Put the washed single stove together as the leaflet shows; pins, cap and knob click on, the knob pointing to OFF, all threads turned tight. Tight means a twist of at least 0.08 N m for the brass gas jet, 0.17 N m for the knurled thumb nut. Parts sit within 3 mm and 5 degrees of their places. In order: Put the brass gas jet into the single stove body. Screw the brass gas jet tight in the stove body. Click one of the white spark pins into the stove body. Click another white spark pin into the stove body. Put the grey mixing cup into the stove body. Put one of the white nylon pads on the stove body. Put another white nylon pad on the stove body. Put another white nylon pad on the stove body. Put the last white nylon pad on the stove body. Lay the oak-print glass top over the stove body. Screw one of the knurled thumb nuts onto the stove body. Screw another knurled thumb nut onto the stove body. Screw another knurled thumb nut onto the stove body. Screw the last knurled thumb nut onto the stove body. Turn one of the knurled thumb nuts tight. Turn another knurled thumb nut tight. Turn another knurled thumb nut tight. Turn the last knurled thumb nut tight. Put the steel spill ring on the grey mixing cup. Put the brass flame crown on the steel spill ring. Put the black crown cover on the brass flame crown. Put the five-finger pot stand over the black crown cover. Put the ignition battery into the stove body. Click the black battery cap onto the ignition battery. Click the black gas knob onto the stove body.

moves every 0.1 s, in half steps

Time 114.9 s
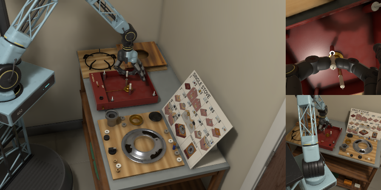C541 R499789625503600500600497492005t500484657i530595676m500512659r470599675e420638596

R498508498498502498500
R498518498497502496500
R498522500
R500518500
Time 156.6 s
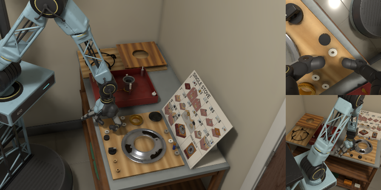C541 R477799528500600500412500548033t500471658i530624657m500527660r470624657e429625515

hold
hold
R502520500
R502542500
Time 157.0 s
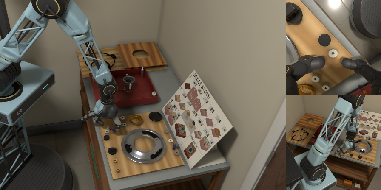C541 R477802528500600500412500548033t500471658i530624657m500527660r470624657e430626516

R502548500
R500538502
R498522500
hold
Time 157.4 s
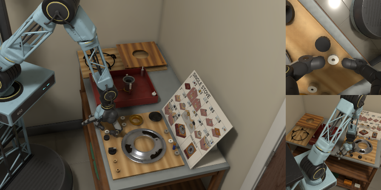C541 R478809529500600500412500548033t500471658i530624657m500527660r470624657e438631517

hold
Rt500503500m500499500
Rt500506500m500495500
hold
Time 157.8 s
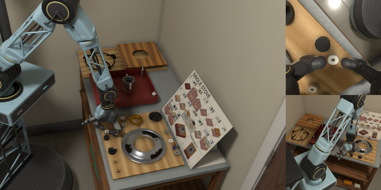C541 R477809529500600500412500548027t500475658i530624657m500525660r470624657e438631517

Rm500495500
Rt500502500m500495500
Rt500502500m500495500
Rt500503500m500495501
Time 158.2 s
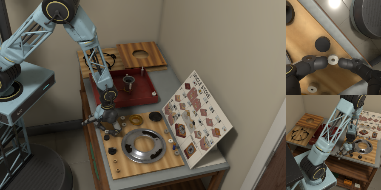C541 R477809528500600500412500548018t500477658i530624657m500519660r470624657e438631517

Rt500504499m500495500
Rt500504500m500495500
Rt500500499i500499501m500498499r500499501
R500500500t500501498i500495504m500497498r500495504
R500500500i500493506r500494505
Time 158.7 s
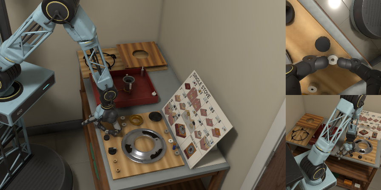C541 R477809528500600500412500548016t500478658i530623658m500517661r470623658e438631517

R500496500t500503498i500493506m500496498r500493506
R500486500t500503499i500493506r500492506
R500476500
R500470500i500499501r500497502
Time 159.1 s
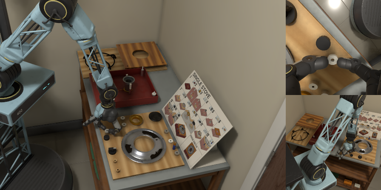C541 R477806528500600500412500548016t500478658i530615665m500517660r470614666e435629516

R500472500i500502499r500497502
R500482500
hold
hold
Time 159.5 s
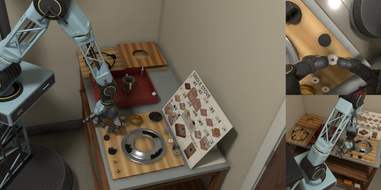C541 R478802529500600500412500548016t500478658i530616665m500517660r470611667e432627516

hold
R497476505500498500500
R494452513500496500500
R482442541500492500500
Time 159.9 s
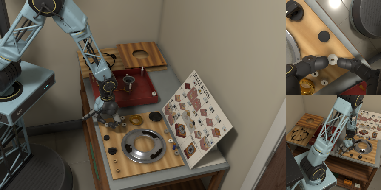C541 R476795531500600500411500546016t500478658i530616665m500517660r470611668e427624516

R473450571500486502500
R469468596500482500500
R464488609500480500500
R467498614500478502500e499496561
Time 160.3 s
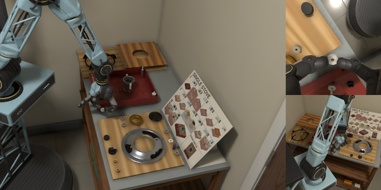C541 R469789552500600499406500533016t500478658i530616665m500517660r470611668e420619525

R472498616502478502500
R476496617502478500500
R480498615502478500500
R484498618502478502500
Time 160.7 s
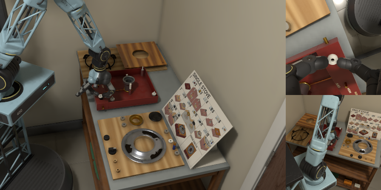C541 R464789578500600500401500517016t500478658i530616665m500517660r470611668e421619538

R488498617502478502500
R492498617500480500500
R496498618500480500500
R498496618502480500500e519520556
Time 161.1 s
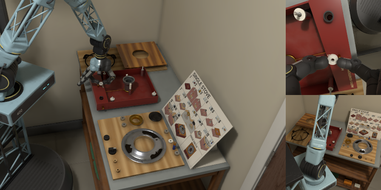C541 R462788604499600499400499501016t500478658i530616665m500517660r470611668e425622549

R500496615502480500500e521524555
R502496617502480500500e524528553
R505498611502480500500e524530551
R506498592502484500500
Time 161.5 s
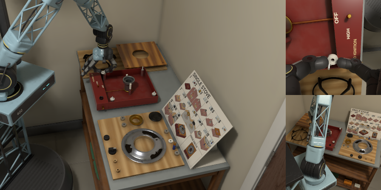C541 R463788628499600499401499486016t500478658i530616665m500517660r470611668e430628561

R505498570502488500500
R502500538
R500500512502498500500
hold
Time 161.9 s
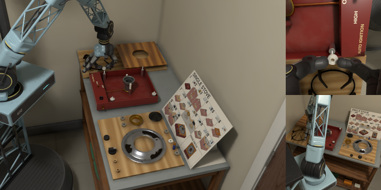C541 R463788635499600500402499482016t500478658i530616665m500517660r470611668e432631566

hold
hold
hold
R502512498
R504524497
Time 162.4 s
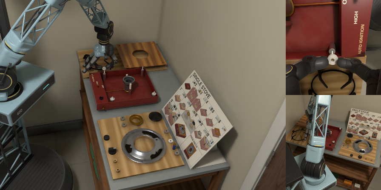C541 R463789635499600500402499482016t500478658i530616665m500517660r470611668e433632566

R504528497498502498500
R502526500
R498522500500500500500
R500518498
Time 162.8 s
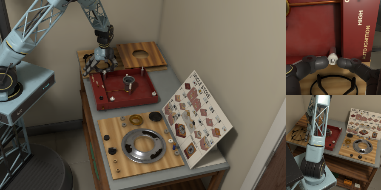C541 R464795635500600500401500483016t500478658i530616665m500517660r470611668e435635569

R500510498
hold
hold
hold
Rt500501499i500501500m500498499
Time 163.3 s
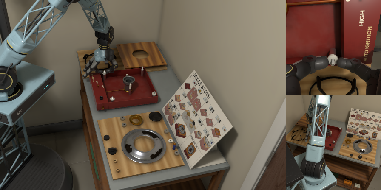C541 R464796635500600500401500483016t500478658i530616665m500517660r470611668e436636570

Rt500501500i500501500m500499500
Rt500499500m500501500
hold
Rt500498500i500499501m500502500
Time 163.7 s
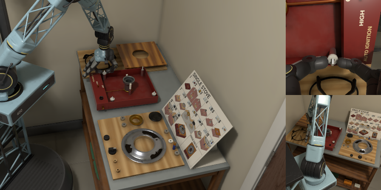C541 R464796635500600500401500483017t500478658i530616665m500518660r470611668e436635570

Rt500496500i500503498m500505500r500505496
Rt500495500i500506495m500506500r500509493
Rt500497500i500506495r500511492
Ri500505495r500508494
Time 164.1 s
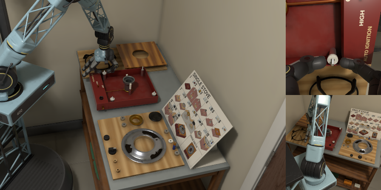C541 R464796635500600500401500483027t500474658i530621661m500524661r470621660e436635570

Ri500504496r500505496
Ri500504496
Ri500505496r500503497
R500486500r500502498
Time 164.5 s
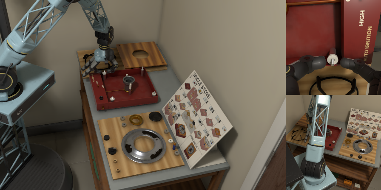C541 R464796635500600500401499483028t500473658i530622660m500524661r470623659e436635570

R500462500i500505496r500502498
R510446486500502500500t500498500i500502498m500503500r500503497
R529444463500508500500
R547460440500512502500i500501499
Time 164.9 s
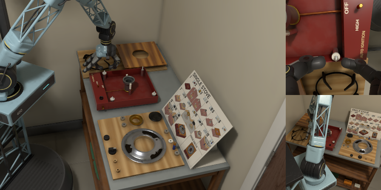C541 R468785630500600500401500487031t500472658i530622659m500526661r470622659e432630563

R561482424500516502500i500503497
R570496416500518502500i500503497e509498456
R572500414498520502500e512500458
R569498412498520500500i500503497
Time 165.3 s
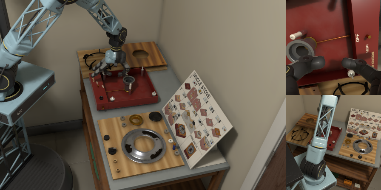C541 R483784612498600500400498500032t500471658i530622659m500527661r470622659e434629552

R571500412500520500500
R569500412500520502500
R569500412500518502500
R572500414500518500500
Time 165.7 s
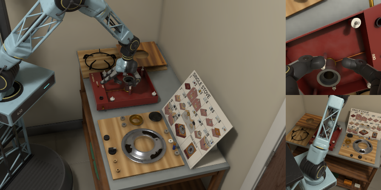C541 R499783593497600501401497515033t500471658i530622659m500527661r470622659e438631541

R570500414498520500500
R570500414498520500500
R569500412500518500500e519516465
R569500412500518500500
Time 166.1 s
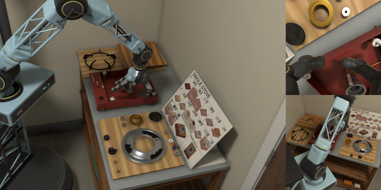C541 R514784574496600501404496529033t500471658i530622659m500527661r470622659e443635532

R570500414500518500500
R569500412500520500500
R569500412500520500500
R570500414500518500500
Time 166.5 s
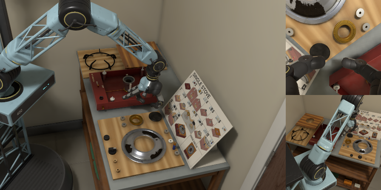C541 R529783555495600502410495543033t500471658i530622659m500527661r470622659e448640523

R570500414500518500500
R569500412500520500500
R569500412500520500500
R570504414500518500500e530542473
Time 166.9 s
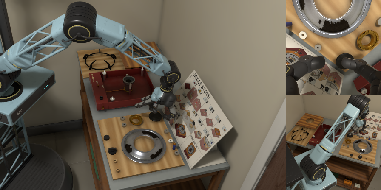C541 R545784536494600503417494555033t500471658i530622659m500527661r470622659e454648515

R570508414500518500500
R563524421500518500500
R551550435500514500500
R536564456500510498500
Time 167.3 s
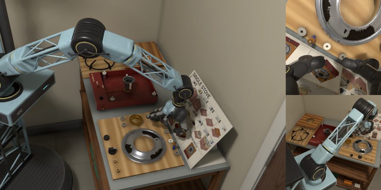C541 R558791520494600505424492565033t500471658i530622659m500527661r470622659e462661509

R519560477
R505540493500502498500
R500518500
hold
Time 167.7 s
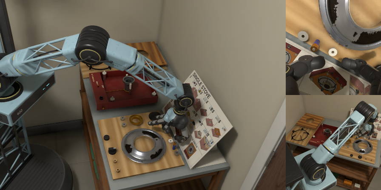C541 R559798518494600505425493566033t500471658i530622659m500527661r470622659e466667507

hold
hold
R498524502
R499546504
